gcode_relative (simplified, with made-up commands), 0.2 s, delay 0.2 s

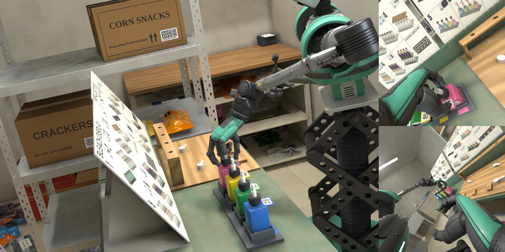R 197 -5 183, -59 80 -1, 81 59 -1, 51, tips 15 14 124, 24 80 126, 6 80 125, -10 40 66, -21 39 60. L 398 442 125, -1 0 -100, -90 -43 1, 45, tips 15 -17 124, 24 -77 125, 6 -77 126, -10 -40 66, -21 -39 60. Base. Camera 200 1676 707, 22 -91 -34, -97 -17 -17

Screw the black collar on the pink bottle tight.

T1 G91 G1 X0.0 Y0.0 Z0.0 A0.0 B0.0 C0.0 S51.0
T2 G91 G1 X-0.9 Y1.0 Z0.3 A0.0 B-0.2 C13.2 S45.5
